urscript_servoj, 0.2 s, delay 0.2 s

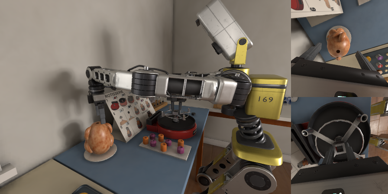R joints 83 23 -83 118 -93 97 3, 327 -32 129, 0 0 -100, -100 -3 0, 34. L joints 99 39 -96 51 -84 95 70, 576 349 187, 0 -1 -100, -85 53 0, 110. Torso joints 380. Base. Camera 63 768 435, 51 -83 -24, -86 -51 -3
servoj([1.4551, 0.3945, -1.4463, 2.0580, -1.6287, 1.6911, 0.0481]) # right
rq_move(177) # right
servoj([1.7301, 0.6730, -1.6671, 0.8871, -1.4644, 1.6537, 1.2284]) # left
rq_move(0) # left
set_torso([0.380])
set_base([0.000, 0.000, 0.0000])

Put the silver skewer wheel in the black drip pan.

servoj([1.4555, 0.3958, -1.4451, 2.0578, -1.6271, 1.6918, 0.0482]) # right
rq_move(255) # right
servoj([1.7155, 0.6330, -1.6726, 0.7670, -1.4738, 1.6448, 1.2153]) # left
set_base([0.000, 0.000, -0.0001])
